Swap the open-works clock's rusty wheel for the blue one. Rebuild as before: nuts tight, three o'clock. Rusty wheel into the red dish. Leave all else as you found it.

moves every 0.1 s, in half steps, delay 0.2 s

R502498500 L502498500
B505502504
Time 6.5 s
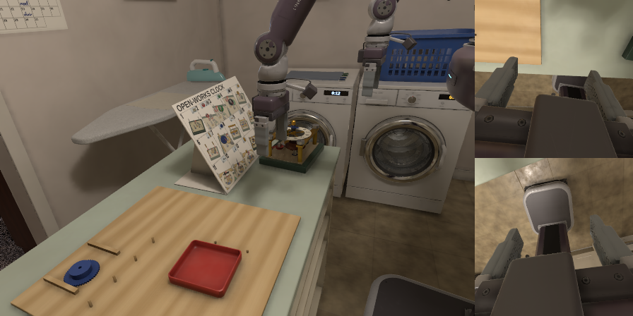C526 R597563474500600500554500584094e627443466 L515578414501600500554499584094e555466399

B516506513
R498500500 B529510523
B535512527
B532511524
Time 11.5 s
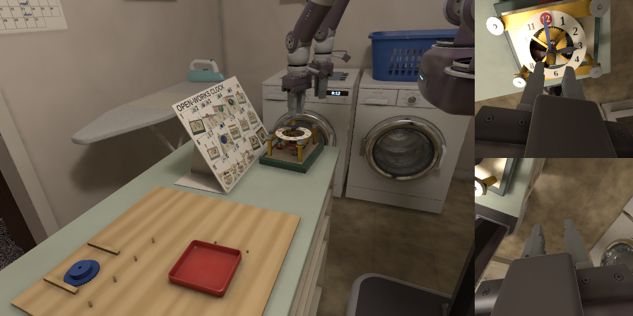C526 R574579527500600500485500599029e601463502 L542585485500600500578500562027e568480441

L499518496
hold
hold
hold
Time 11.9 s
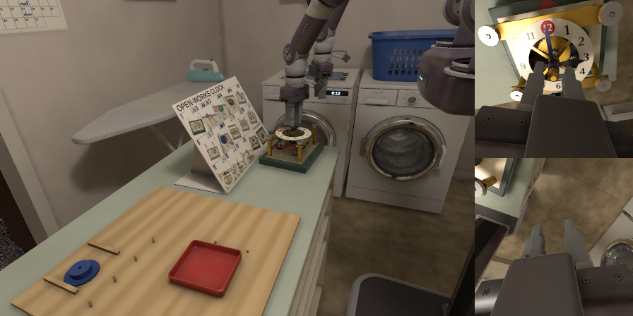C526 R574579527500600500485500599029e601463502 L542591485500600500578500562027e567484442

L500498498500500500473
hold
hold
hold
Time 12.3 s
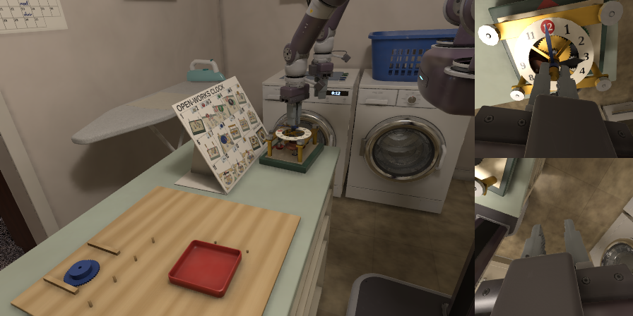C526 R574579527500600500485500599029e601463502 L542591485500600500578500562014e567484442

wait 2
L500488498
L501476494
L500468478
L499464453500498502500
L494472413498496502500
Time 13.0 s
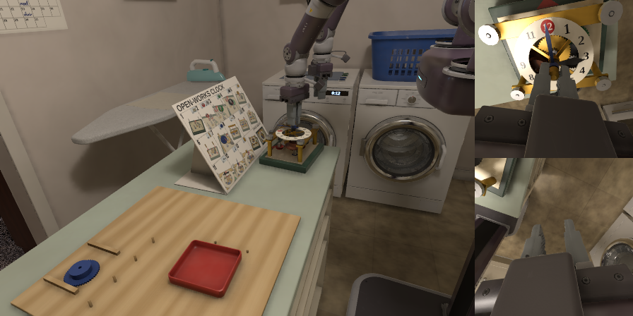C526 R573579528500600499485501599029e601463502 L542589485500600501578499562015e567482441

L492486380496494499500
L489502386498494500500
L495502432498496500500
L502500480
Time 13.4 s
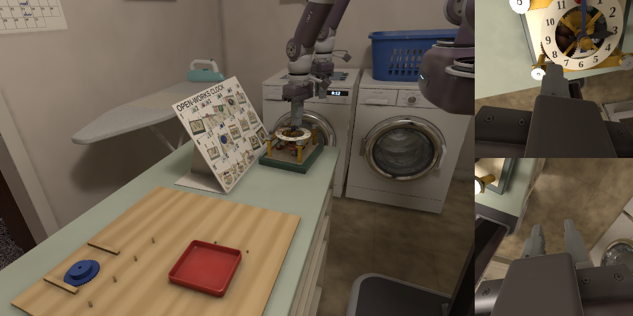C526 R573578526500600500485500599029e601463502 L540586464500600501576500565000e564472432

hold
hold
hold
hold
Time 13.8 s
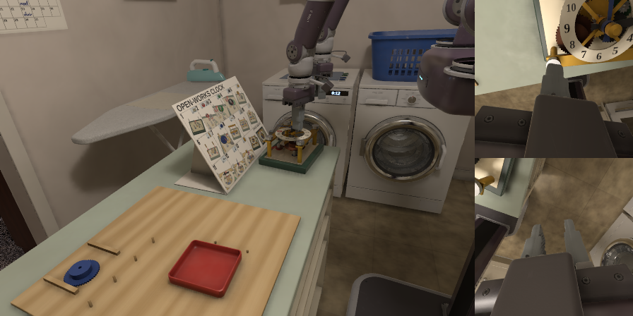C526 R574579528500600500485500599029e601463503 L540586463500600500576500565000e564471432

L492496511500488500510
L485496526500478500519
L484494532500474500500
L484494532502472500509
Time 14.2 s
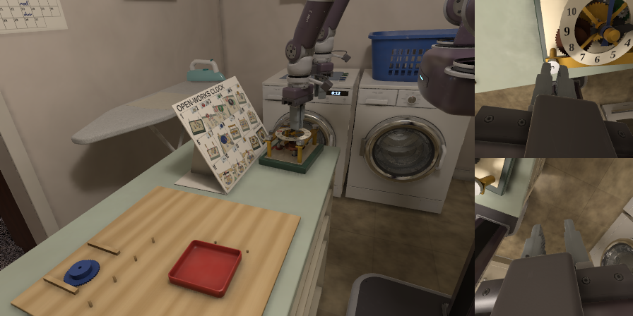C526 R573579527500600500485500599029e601463502 L539586465500600500570500571019e563472433

L482494531502472500500
L485496528502474500500
L491496517500484500500
hold
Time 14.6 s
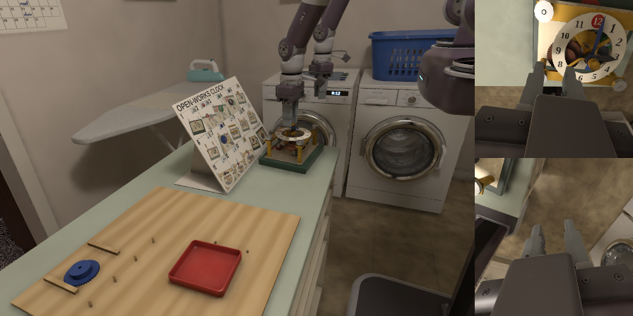C526 R574579527500600500485500599029e601463502 L535585472500600500554500584028e562476435

hold
L501498496502500500500
hold
hold
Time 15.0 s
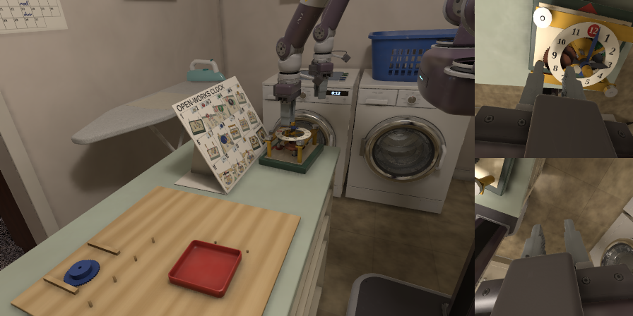C526 R574579527500600500485500599029e601463502 L535585473500600500552500585028e562476435

L500520500
L500542500
L500550500
L500548498
